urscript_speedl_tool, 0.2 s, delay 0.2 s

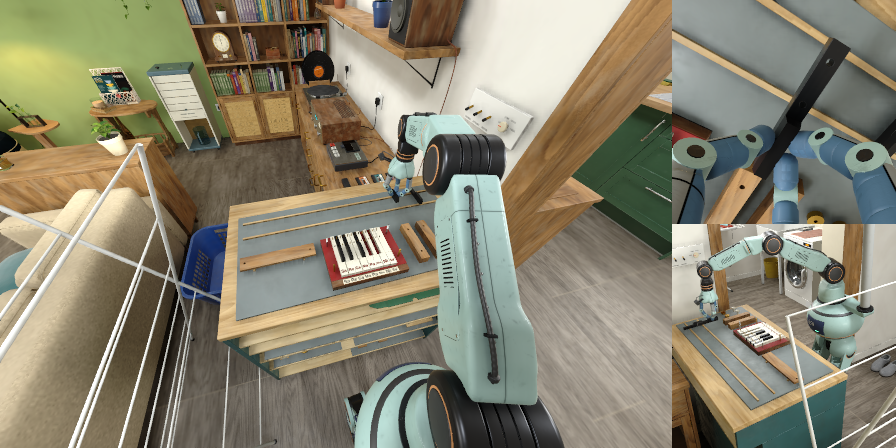R 230 568 663, 0 100 1, 97 0 26, 11, tips 0 -16 147, 9 7 145, -10 8 146. Base. Head -14 49. Camera 687, 0 75 66, 100 0 0

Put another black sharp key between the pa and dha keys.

speedl(in_tool([-0.161, -0.159, 0.000, 0.00, 0.00, 0.00]), a=5)
rq_move(255)
set_thumb([0.000, 0.000, 0.000])
set_index([0.003, -0.001, 0.005])
set_middle([0.000, 0.000, 0.000])
set_base([0.000, 0.000, 0.00])
set_head([0.00, 0.00])
